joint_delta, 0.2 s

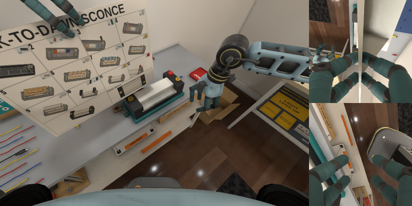R joints 104 56 -104 118 -80 80 40, 413 -172 953, -4 10 -99, -94 -34 0, 34, tips 19 -25 131, 19 25 131, -19 25 131, -19 -25 130. L joints 118 59 -76 99 -59 96 93, 443 193 1225, 18 -43 -89, 77 62 -14, 0, tips 19 5 130, 19 -7 130, -19 -7 130, -19 5 130. Torso joints 675. Base. Head 0 55. Camera 131 5 1364, 57 0 -82, 0 -100 0

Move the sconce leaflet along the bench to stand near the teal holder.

R500498500499500500501499t500500500i500500500m500500500r500500500 L500501500498500501499501t500478486i500535474m500535473r500466473 B539448500
